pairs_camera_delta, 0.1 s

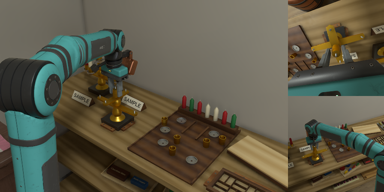R -116 -17 1273, 2 86 51, -74 -33 58, 36. Camera 782, -2 -86 -51

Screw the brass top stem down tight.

position x=+0 y=+0 z=+0 rotation rx=-0.6 ry=-29.3 rz=-17.3
